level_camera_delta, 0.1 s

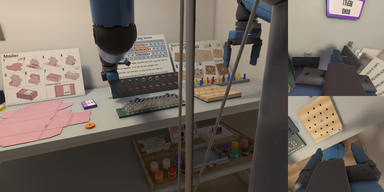R 374 87 650, 1 99 14, 100 0 -2, 94. L -165 196 780, -5 94 34, -36 -33 87, 0. Base. Camera 250, -2 28 96, 100 8 0

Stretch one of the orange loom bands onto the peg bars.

R500500500500500500500 L506498491483484493500 B500500500
